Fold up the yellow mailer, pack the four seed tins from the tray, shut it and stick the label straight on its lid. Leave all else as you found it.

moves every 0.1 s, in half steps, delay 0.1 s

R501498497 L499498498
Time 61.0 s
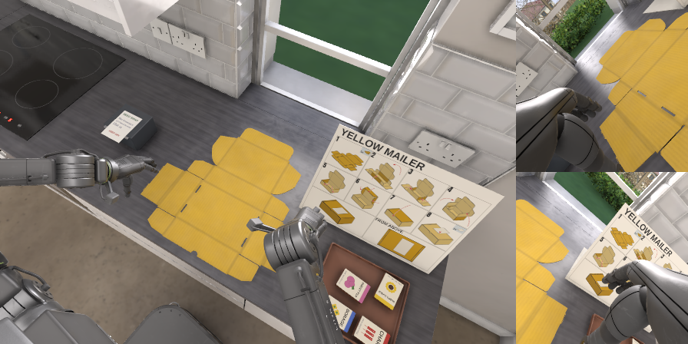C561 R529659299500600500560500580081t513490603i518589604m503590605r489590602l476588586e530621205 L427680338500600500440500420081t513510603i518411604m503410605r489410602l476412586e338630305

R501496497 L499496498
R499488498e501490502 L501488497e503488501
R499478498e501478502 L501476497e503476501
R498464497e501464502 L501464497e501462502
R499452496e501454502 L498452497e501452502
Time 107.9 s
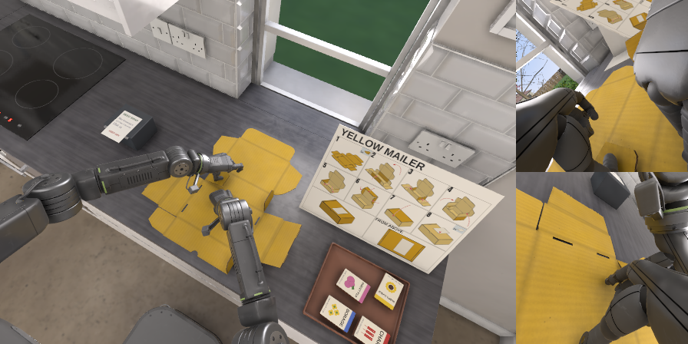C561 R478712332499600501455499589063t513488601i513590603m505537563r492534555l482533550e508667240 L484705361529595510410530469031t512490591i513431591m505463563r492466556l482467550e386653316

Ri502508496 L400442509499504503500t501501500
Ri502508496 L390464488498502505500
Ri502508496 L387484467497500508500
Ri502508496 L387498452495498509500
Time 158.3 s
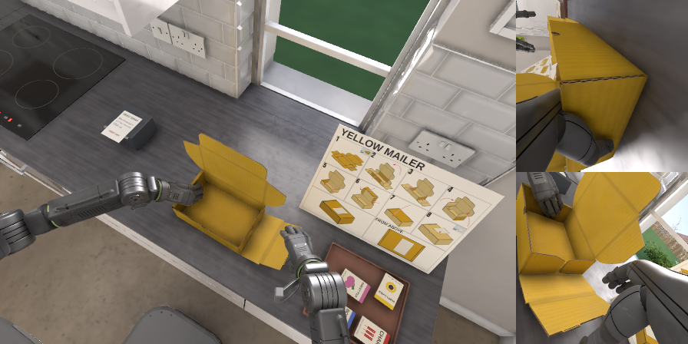C561 R527684293497599513481487597081t513489603i518589604m504590605r490590602l477587586e536652192 L458708345525573564410494543005t511469603i517452604m504452605r489451601l477452592e360672298

R521522450502518499500t499511501i500485501m500489500r500489500l500493503
R530542428506528499500t500512501i500485501m500487500r500489500l500491504
R533562429512530501500t500513500i500494500m500487500r500489500l500492503
R523574454519520502500t500503500i500497500m500499500r500491500l500493502e486488438
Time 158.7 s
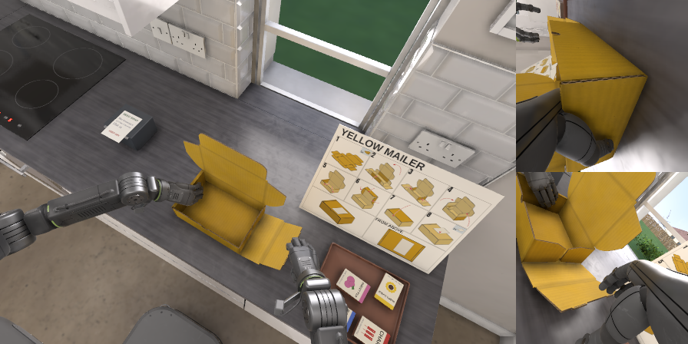C561 R532690284499599517494483598060t513502605i518573605m504576605r490578602l477578590e535648180 L458708345525573564410494543005t511469603i517452604m504452605r489451601l477452592e360672298

R509576482523504502500t500515500i500490500m500497500l500495501
R495568503528488502500t500504500i500497500m500496500r500498500l500497501
R484556514529478502500t500512499i500495500m500495500r500499500
R483532521529476502500t500497500i500503500r500499500
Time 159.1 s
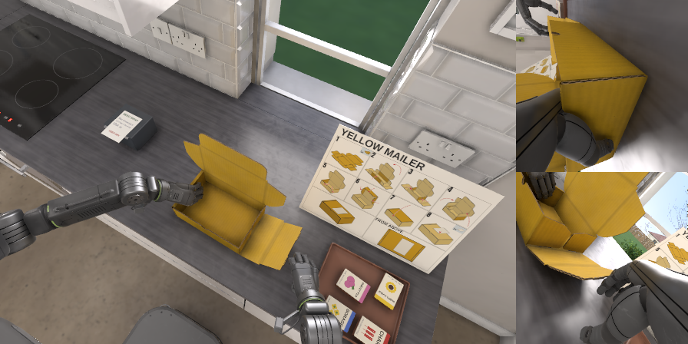C561 R532702283496595531491469595046t513512604i518568605m504572605r490572602l477573592e534649177 L458708345525573564410494543005t511469603i517452604m504452605r489451601l477452592e360671298

R484498527529476502500
R482468533529476504500i500504500
R475452536527476505500i500502500
R470448539526474508500
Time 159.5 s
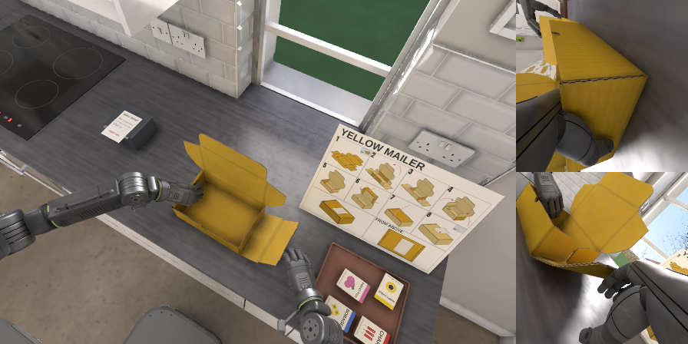C561 R528699289489589545479454586050t513508605i517571605m504571605r490571602l477573592e533652179 L458708345525573564410494543005t511469603i517452604m504452605r489451601l477452592e360671298

R464452541525472506500
R460460543523472507500
R457466545521472508500
R455474545518470509500
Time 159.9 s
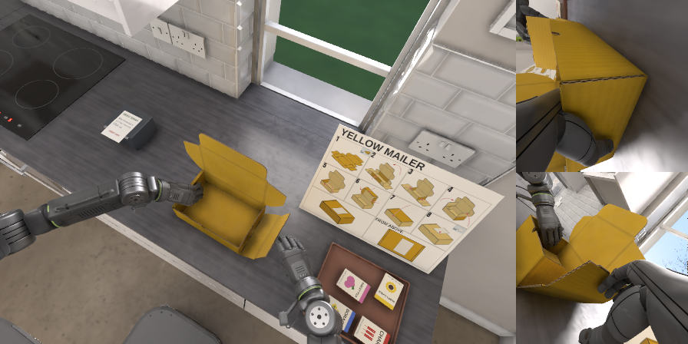C561 R522692296477581554468442575050t513508605i517570605m504571605r490571602l477573592e528661185 L458708345525573564410494543005t511469603i517452604m504452605r489451601l477452592e360671298

R454482548517470508500
R452490549515470508500
R451496547516470510500
R452504549515470508500
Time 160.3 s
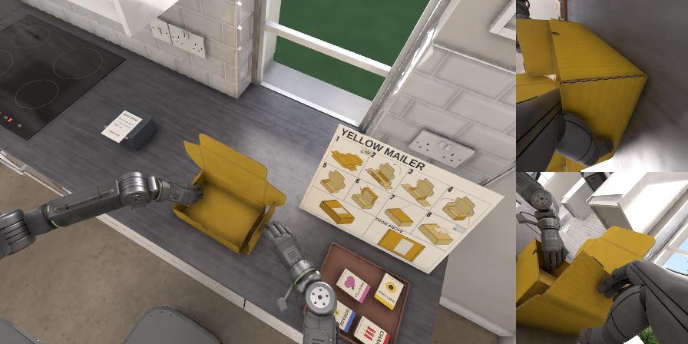C561 R514690305464574556459433562050t513508605i517570605m504571605r490571602l477573592e524668196 L458708345525573564410494543005t511469603i517452604m504452605r489451601l477452592e360672298

R455512550515472508500 Lt502482493m500506497
R458518551513472505500e476516586
R460518547512472503500i501501500
R468514539508472494500
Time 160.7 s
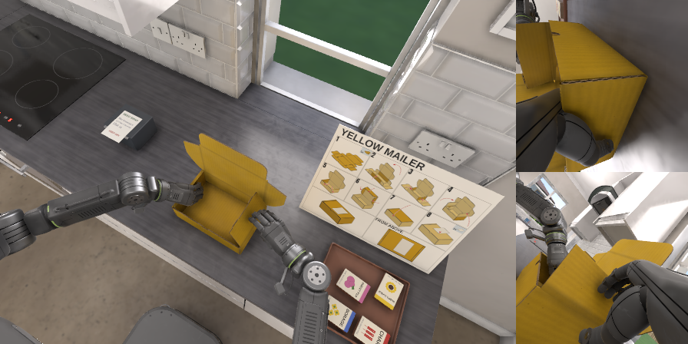C561 R506692313451568555452427549050t513508605i518570605m504571605r490571602l477573592e519671210 L458708345525573564410494543005t510469603i517452604m503452604r489451601l477452592e360672298

R477510526503476483500
R484508514500478471500
R489508505498482463500i500501500
R490508502499484461500
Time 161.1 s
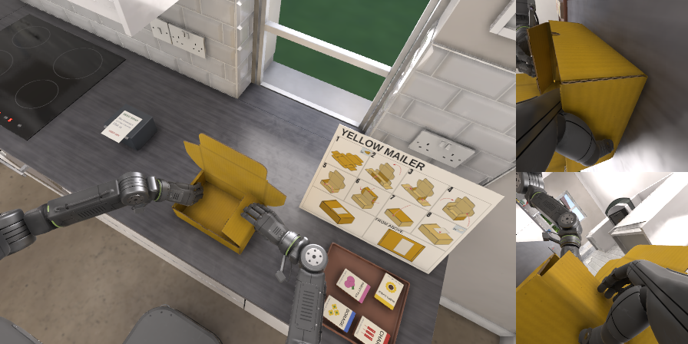C561 R503693316453573549437433540051t513508605i518572605m504571605r490571602l477573592e520669217 L458708345525573564410494543005t510469603i517452604m503452604r489451601l477452592e360672298

R490510502501488460500i500500501
R491510504503490459500
R491512504505492458500
R493510503505494464500t500503500m500499500
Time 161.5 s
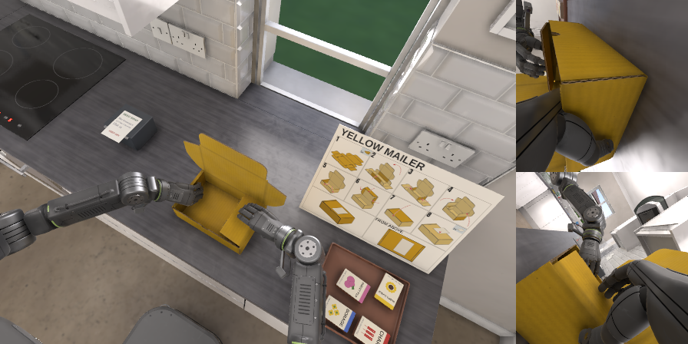C561 R502695317469582548421450535051t513508605i517572606m504571605r490571602l477573592e523666218 L458708345525573564410494543005t510469603i517452604m503452604r489451601l477452592e360672298

Rt500508500i500496500m500498500r500495500l500495500
R497504499
hold
Rt500506499m500499500
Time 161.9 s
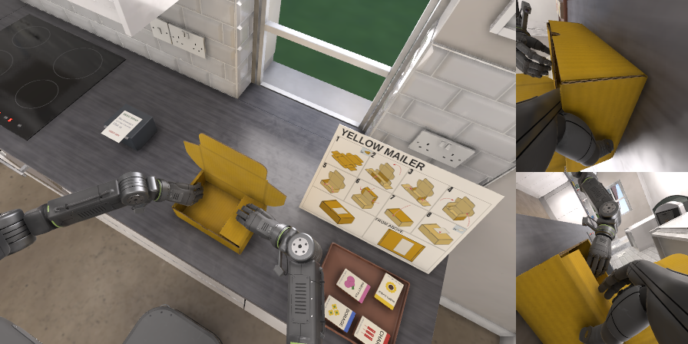C561 R502696317476584549416457533048t513510605i517572606m504569605r490567602l477568592e524666218 L458708345525573564410494543005t510469603i517452604m503452604r489451601l477452592e360672298

hold
R498502501501500497500t500507499i501496499m500499500r500499500l500499500 Ll498500500
R498508501502502486500i501495500m500498500r500498500
R498516501504506471500l500499500
R498522501508510461500i500495500
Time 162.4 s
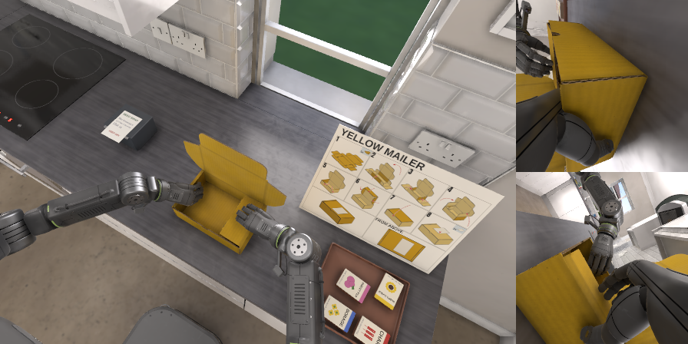C561 R502697317482585550414462534045t513512604i518572606m504567605r490565602l477567592e524665217 L458708345525573564410494543005t510469603i517452604m503452604r489451601l476452592e360672298

R499524503511514457500e514492478 Ll501501500
R499526503511516457500t501506500i500493500m500498500r500498500l500498500
R502526504509518458500r500497500l500497500
R502528504509520458500t501505500i500494500m500497500l500497500
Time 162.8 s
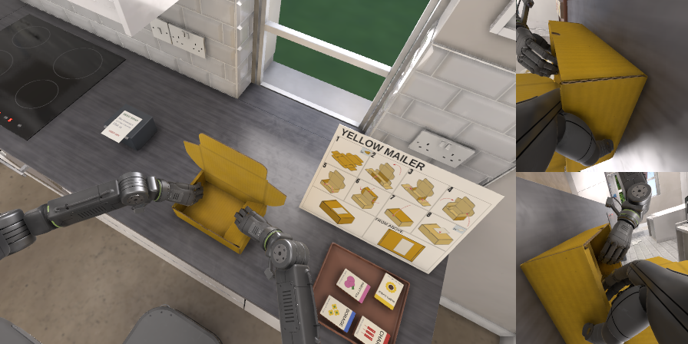C561 R503702317508583554410483540038t513516604i518568606m504566605r490563602l476565592e526664213 L458708345525573564410494543005t510469603i517452604m503452604r489451601l476452592e360672298

R502528504509520458500t501506499i500494499m500497499r500497500l500497500
R503530501510522460500t501506499i500494499m500497500r500497500l500497500
R502532499512522464500t501507499i500494499m500497500r500497500l500497500
R504524498510516473500t501508499i500495500m500497500
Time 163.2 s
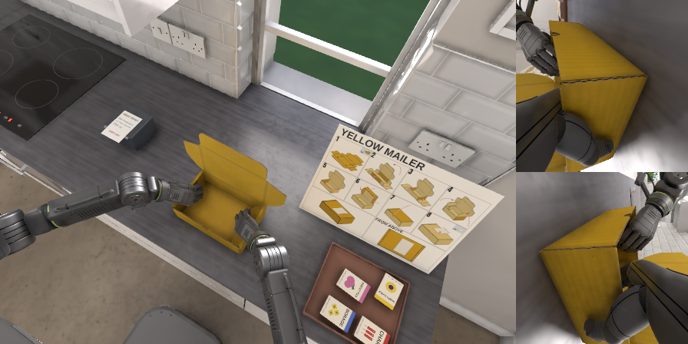C561 R505706318533576556414501551029t513521604i518563605m504562605r490560602l476562592e524667211 L458708345525573564410494543005t510469603i517452604m503452604r489451601l476452592e360672298

R505514497506510484500t501508499i500494500m500496500r500498500l501498500
R505508497t501508498i500494499r500498500l501498500
R505506497t501509498i500491498m500496499r500497500l500497500
Rt501509498i500490498m500495499r500497500l500497500
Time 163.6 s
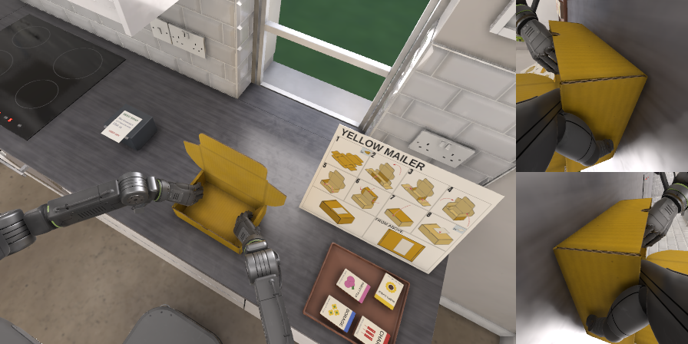C561 R505707318540572557416504554023t513525603i518562605m504560605r490557602l477559592e522669210 L458708345525573564410494543005t510469603i517452604m503452604r489451601l476452592e360672298

R504508500t501510498i500489498
Rt502511497i500488498
R503506501t502512497m500495499
R504498500t502513496i500487497m500494498r500497499
R506492499t502514495
R506488499t502515495i499486497
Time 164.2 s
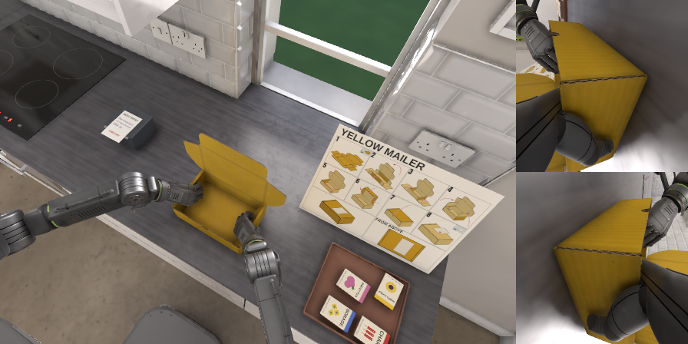C561 R505707318540572557416504554022t513526603i518561605m504559605r490555602l477557592e522669209 L458708345525573564410494543005t510469603i517452604m503452604r489451601l476452592e360672298

R504486500t502517494i499485497m500493498r500497499l500499500
R502490499t502517494i499484496m500492498l500498500
R502492499t502519493i500484496
Rt502521492i500483495m500492497r500497499l500498500 L501508497504498500500t502483493i500507497l501501499
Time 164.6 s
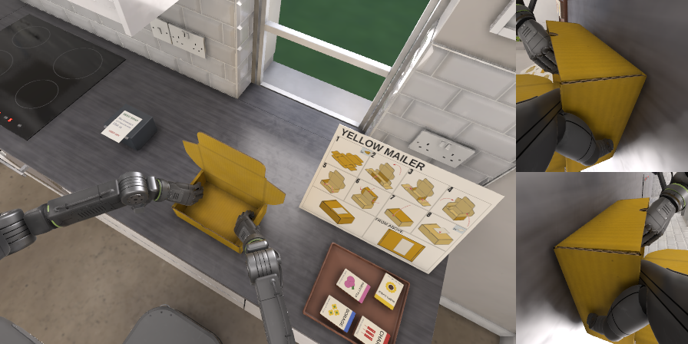C561 R506706318540572557416505554019t513526603i517559605m504557605r489554602l477556592e523668209 L458708345526573564410494543005t510469603i517452604m503451605r489451601l476452592e360672298

Rt502522491i500483495m500491497
Rt502523491i499483495r500497499
Rt502524490i499484495m500492497r501497499l500499500
Rt502519492i499487496m500494498
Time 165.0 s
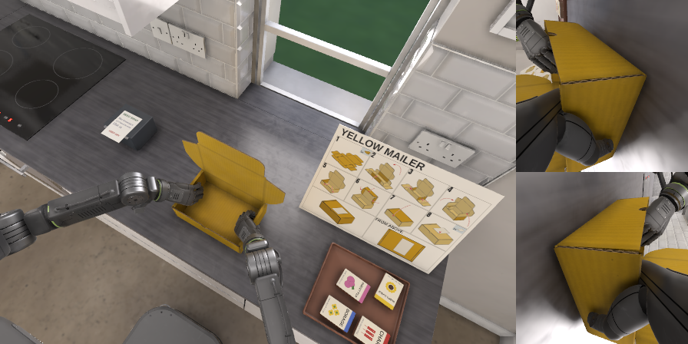C561 R506705318541572556416505554014t513528603i518555605m503554604r489553601l477554592e523668210 L458708345525572564410494543005t510469603i517452604m503451604r489451601l477452591e360672298

Rt502520491m500494498l500499500
Rt501518493i499490497r500498500
R499506498
R497518499t502519492i500489497
R499526498t502522491i500487496m501493498r500497499l500498500
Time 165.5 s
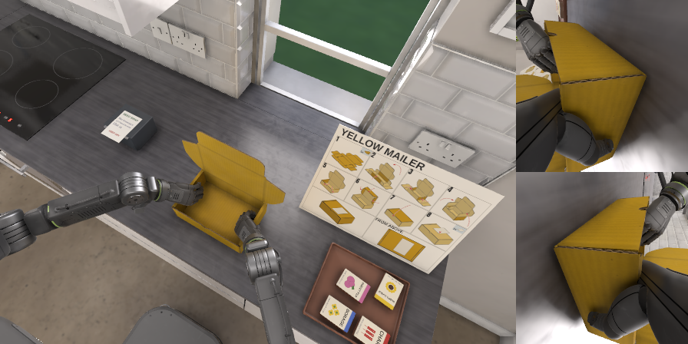C561 R506706318541572556416506554013t513529603i517554604m503553604r490552602l477553592e523669209 L458708345525572564410494543005t510469603i517452603m503451604r489451601l477452591e360672298

R499526498
R497526499t501521492i499488496
R500532500t502520492m500494498
R500532500t503521491m500495498r500499500
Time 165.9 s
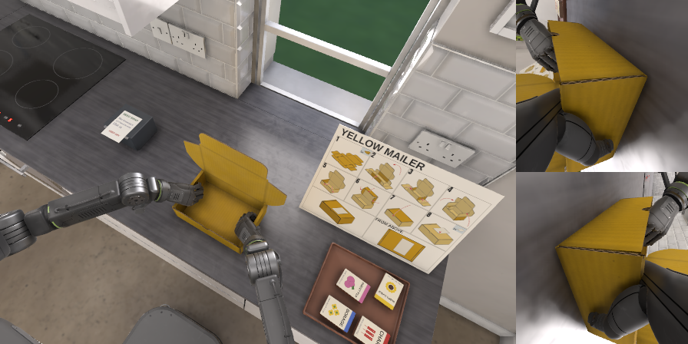C561 R506708317540572557416504554012t512528603i517553604m504552604r490551601l477551592e522669210 L458708345525572564410493542005t510469603i517452603m503451604r489451601l477452591e360672298

Ri500490497
R502530499501500497500t504521492
hold
hold
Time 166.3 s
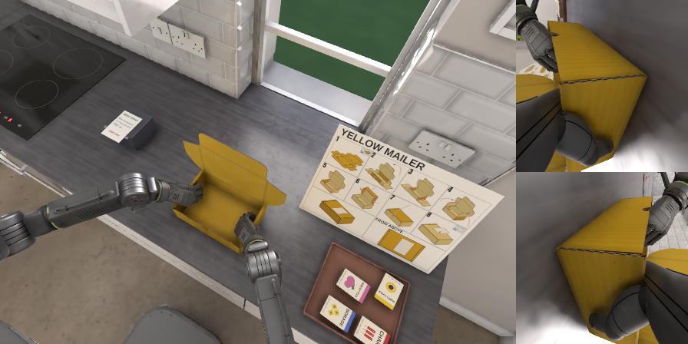C561 R506708317540573556416504554012t511528603i516553604m504552604r490551602l477551592e522668210 L458708345525572565409493542005t510469603i517452603m503452604r489451601l477452591e360672297

R501518502r500498500
R499506503t506529486i501485495m500493498r500497499
R501496502t506531484i501484494m500492497
R503488501t506532484i500484494r500496499
R502486499t505531484
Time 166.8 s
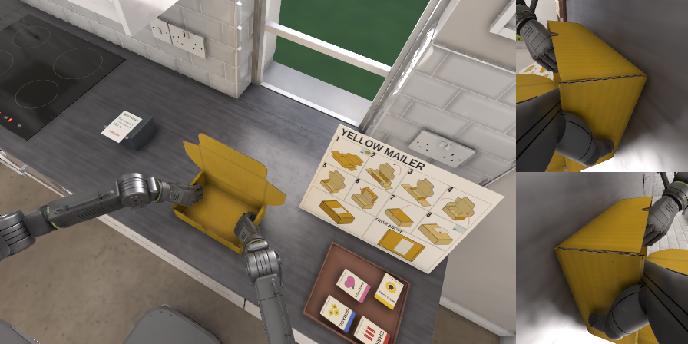C561 R506707317540572556416505554009t512529603i518551604m503551604r489550601l477551592e523669210 L458708345525572564409493542005t510469603i517452603m503452604r489451601l477452591e360672297

R498486501
R497488499t503529484i500489495r501496499 L500506500i500506498
Ll500499500
R496496497 Lt501482493
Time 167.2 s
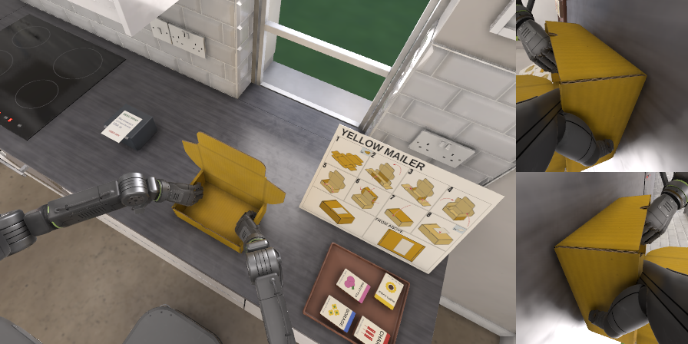C561 R507706318542572555417506555004t513531603i518547603m503549603r490549602l477551592e523668210 L458708345525572564410494542005t511469603i517452603m503452604r489451601l477452591e360672297

Rt503531483i499488495m501493498r500496498l500497500
L500508500502500499500
hold
hold
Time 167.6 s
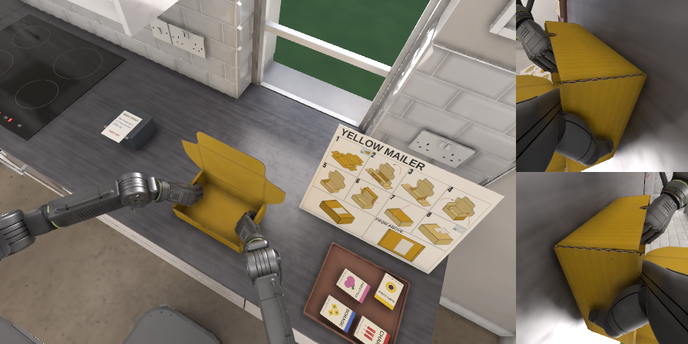C561 R507706318542572556417506555004t513531603i518547603m504548604r490548601l476549592e523668210 L458708345525572564410494542005t510469603i517452604m503452604r489451601l477451591e360672298

hold
R497510499t502530485i499490496m500494498
R496520500t501527487i499491497m500495498r501497499l501499500
R497526499t501525488i499492497
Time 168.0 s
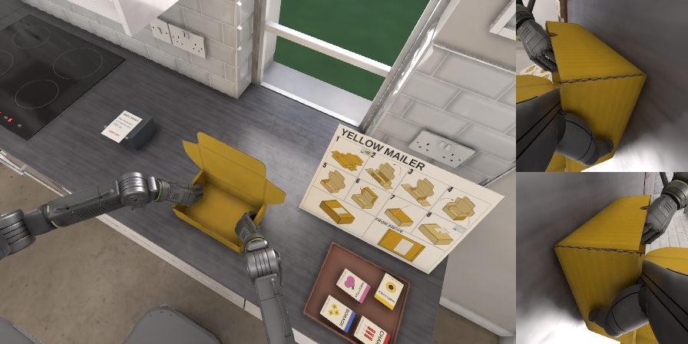C561 R507707317542572556417506555004t513531604i518547604m504548604r490548601l477548592e523669210 L458708345525573564410494542005t510469603i517452604m503452604r489451601l477451591e360672298

R496524500t501524488i499493497m499496498
R497528499t501523489r500498499 L500508500
R497532499t504523490i499492497r500499500
Rt504523490i499493497
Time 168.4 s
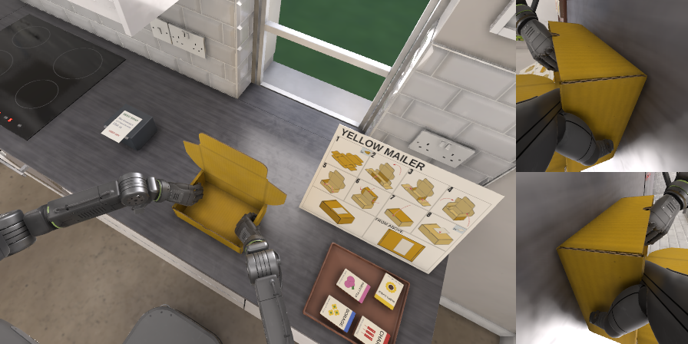C561 R506708317541572556417505555004t511530603i517547603m503547604r490548601l477548592e522669210 L458708345525572564410494542005t510469603i517452604m503452604r489451601l477451591e360672298

R498530501m501497499
Rt505522491
hold
hold
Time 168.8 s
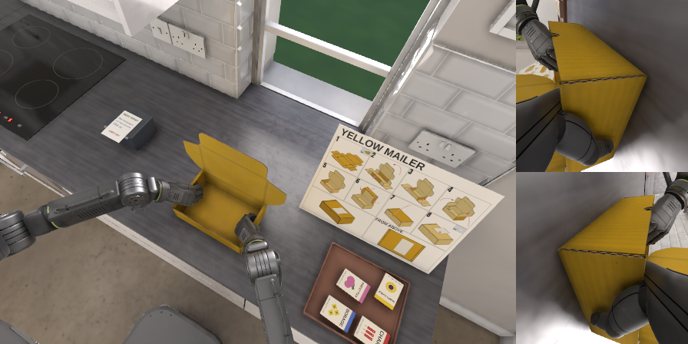C561 R506708317541573555417505555005t509530603i516546603m504547604r490548602l477548592e522669210 L458708345525573564410494542005t510469603i517452604m503452604r489451601l477451591e360672298

R500512500502498499500 L502504499502500499500
R500498500502500499500 L502498499500500500500
R500482500i501494498 L502482499
R499468498r500498499 L502468499
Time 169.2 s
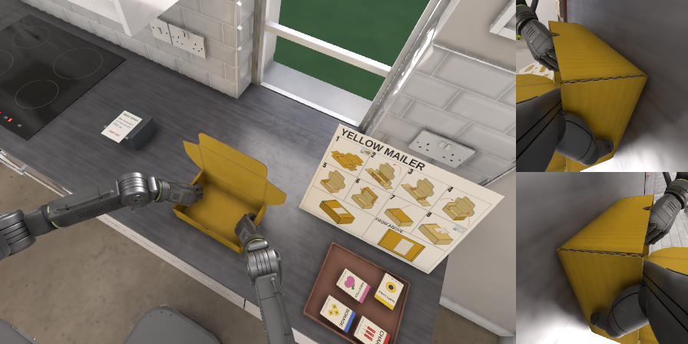C561 R506708317541574554417505555005t510530603i517547604m504548604r490548602l477548592e523669210 L458708345524573564409493542005t510469603i517452604m503452604r489451601l477451591e360672298

R498468496t504521491i500493497 L501468497
R496478495i499492497m500496498 L499478494
R496490495
R496496497500500500500
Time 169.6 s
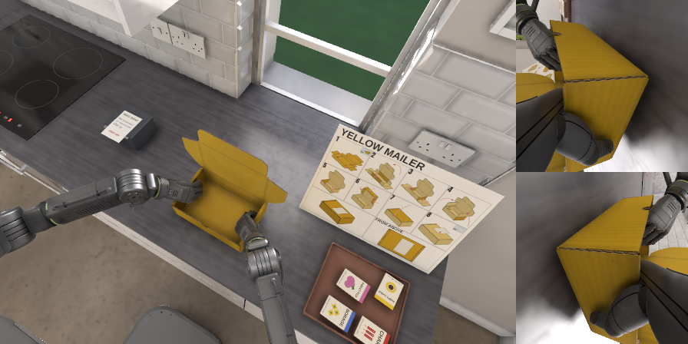C561 R506704317541572555417505555005t511530603i517547604m504548604r490548602l478548592e524668209 L458704345525573564410493542005t510469603i517452604m503452604r489451601l477451591e359671299

R497500499
hold
L500500496 B502496503
B506487511
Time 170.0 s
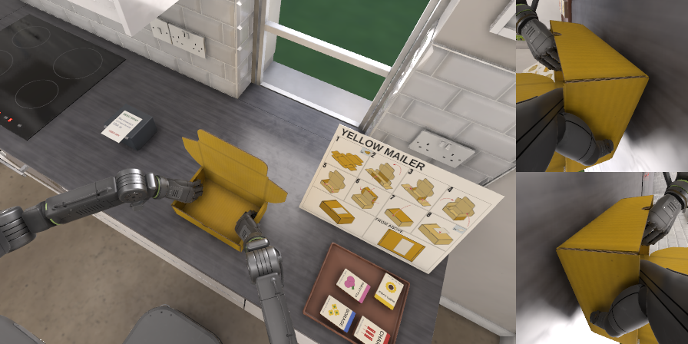C561 R506704318541573555416506555005t511530603i517547604m504548604r490548602l478548592e524668210 L458704345525572564409494542005t510469603i517452604m503452604r489451601l477451591e360671298

Lr501501500 B511477519
Rt503520492 Lt502482492 B512476520
B507485512
hold
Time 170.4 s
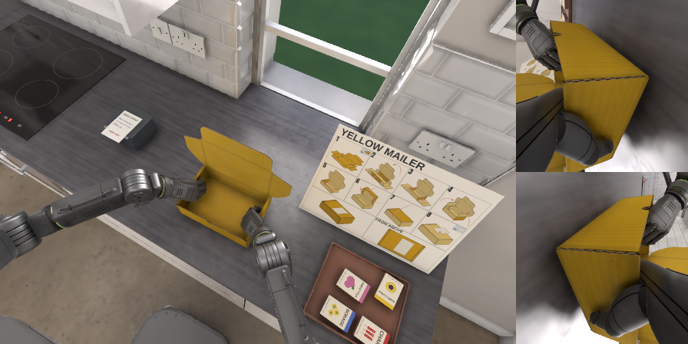C561 R512704322538573557414505551005t510530604i517547604m504548604r490548602l478548592e533668215 L462704347521573566407493537005t510469603i517452604m503452604r490451602l477451591e365671295

Lt502482493
Rt502520492l499500500
Ri500492496 Lm501507497
Rr500498500
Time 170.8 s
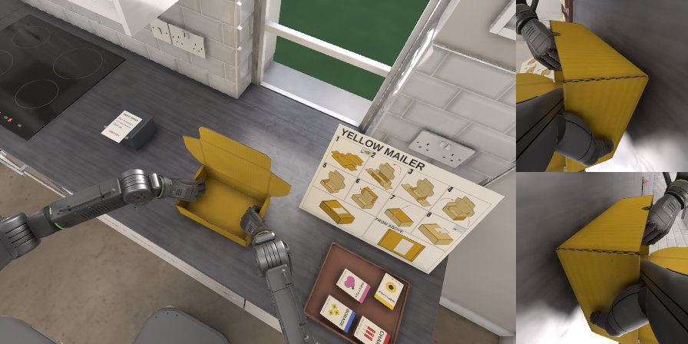C561 R509703321538572557414506551005t510530604i517547604m504548604r490548602l477548592e533668215 L459704347522572566407494537005t510469603i517452604m504452604r490451602l477451591e364671295

hold
hold
hold
Rr500497499
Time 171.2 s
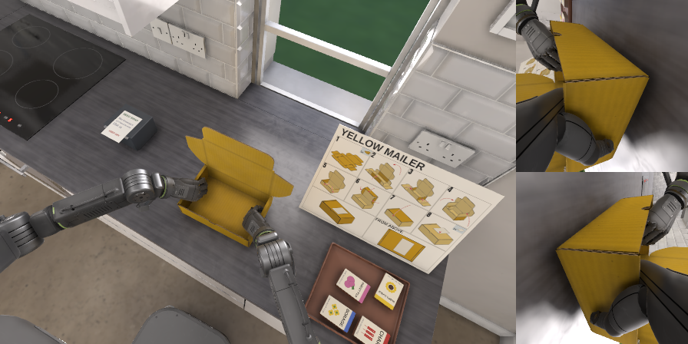C561 R511704321538573557414505551005t510530604i517547604m504548604r490548602l477548592e533668215 L461704347521572566407493537005t510469603i517452604m504452605r490451602l477451591e364671295

hold
hold
hold
R527500487 L531500485
